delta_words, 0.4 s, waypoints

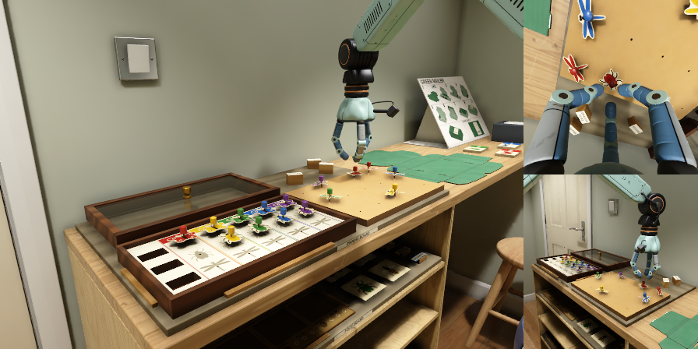R 236 206 914, 0 100 -1, -83 0 -56, 26, tips 0 -21 146, 18 11 146, -18 11 146. Base. Camera 291, -1 27 96, 100 3 0

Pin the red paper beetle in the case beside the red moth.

R right 3 down 29 near 3 tipaway 0 close 1t500500500i500500500m500500500
